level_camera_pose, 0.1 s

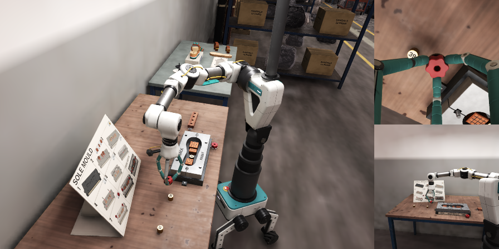R -27 829 828, 0 100 0, 12 0 99, 30, tips 0 -21 199, 19 11 199, -19 11 200. Base. Camera 900, 4 55 84, 100 -7 0
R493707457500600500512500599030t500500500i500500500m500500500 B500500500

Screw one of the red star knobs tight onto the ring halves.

R498701462500600501490499599015t500516495i478490492m521487491
